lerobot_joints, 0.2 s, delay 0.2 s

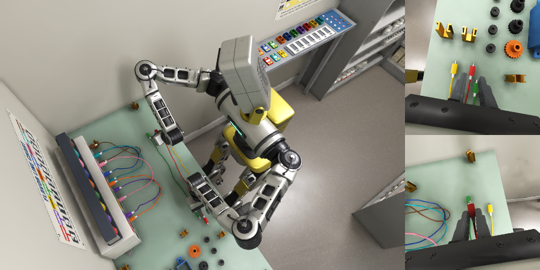R joints 103 38 -122 128 -102 105 -7, 331 -267 125, 7 -64 -77, -100 -10 -1, 14. L joints 96 25 -117 115 -98 90 -4, 351 157 71, 4 42 -91, 100 -8 0, 25. Torso joints 460. Base. Camera 561 346 1277, -31 -37 -88, -83 56 5
{"right_j1.pos": 103.3, "right_j2.pos": 38.2, "right_j3.pos": -122.1, "right_j4.pos": 128.2, "right_j5.pos": -101.6, "right_j6.pos": 104.7, "right_j7.pos": -6.6, "right_grip.pos": 13, "left_j1.pos": 95.8, "left_j2.pos": 24.6, "left_j3.pos": -117.4, "left_j4.pos": 115.3, "left_j5.pos": -97.8, "left_j6.pos": 90.2, "left_j7.pos": -3.6, "left_grip.pos": 22, "t1.pos": 459.5, "forward.pos": 0.0, "left.pos": 0.0, "turn_left.pos": 0.0}

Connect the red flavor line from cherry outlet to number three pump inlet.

{"right_j1.pos": 103.3, "right_j2.pos": 38.2, "right_j3.pos": -122.1, "right_j4.pos": 128.2, "right_j5.pos": -101.6, "right_j6.pos": 104.7, "right_j7.pos": -6.6, "right_grip.pos": 0, "left_j1.pos": 93.6, "left_j2.pos": 25.1, "left_j3.pos": -119.2, "left_j4.pos": 114.0, "left_j5.pos": -100.6, "left_j6.pos": 88.5, "left_j7.pos": -3.7, "left_grip.pos": 22, "t1.pos": 459.5, "forward.pos": 0.0, "left.pos": -0.1, "turn_left.pos": 0.0}
